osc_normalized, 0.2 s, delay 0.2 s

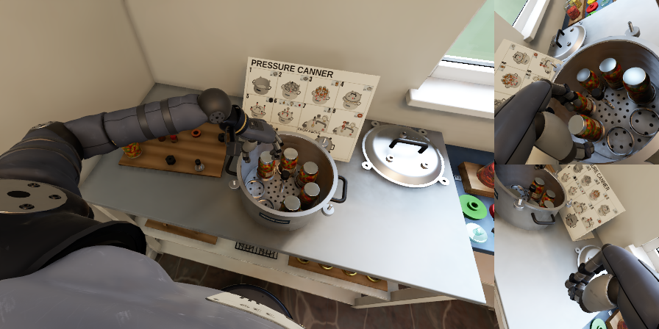R 449 -350 284, -1 1 -100, 64 76 0, 0, tips 14 42 123, 23 49 125, 6 50 125, -10 42 60, -21 40 54. L 474 158 186, 0 -1 -100, -63 78 -1, 58, tips 15 -10 124, 24 -83 125, 6 -83 125, -10 -40 66, -21 -39 60. Base. Head 25 57. Camera 114 31 725, 50 23 -84, 43 -90 0

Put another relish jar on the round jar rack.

[0.000, 0.000, 0.000, 0.000, 0.000, 0.000, 1.00, 0.000, 0.000, 0.000, 0.000, 0.000, 0.000, 0.000, 0.000, 0.000, 0.000, 0.000, 0.000, 0.000, 0.000, 0.000, 0.090, 0.348, -0.029, 0.000, 0.004, 0.165, -0.21, 0.000, 0.000, 0.000, 0.000, 0.000, 0.000, 0.000, 0.000, 0.000, 0.000, 0.000, 0.000, 0.000, 0.000, 0.000, 0.000, 0.000, 0.000, 0.000, 0.000]
